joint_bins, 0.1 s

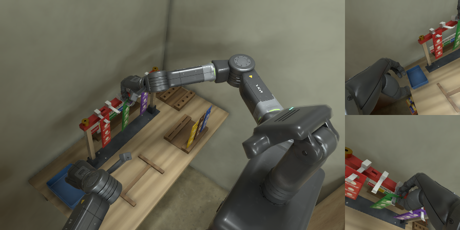R joints 92 43 -98 94 46 -59 69, 613 -207 316, 20 -2 -98, 98 -4 20, 4, tips 15 35 124, 24 52 126, 7 56 126, -10 42 58, -22 41 53. L joints 83 54 -87 127 43 -71 83, 459 147 323, 14 -17 -98, -99 -1 -14, 31, tips 15 -23 125, 24 -70 125, 6 -70 125, -10 -40 66, -22 -39 59. Torso joints 378. Base. Camera 70 386 1127, 32 -59 -74, -81 -58 11

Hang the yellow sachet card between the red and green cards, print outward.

128 128 128 128 128 128 128 39 128 129 128 128 128 128 128 128 128 128 128 129 128 127 129 128 128 128 128 128 128 128 82 128 128 128 128 128 128 128 128 128 128 128 128 128 128 128 128 128 128 128
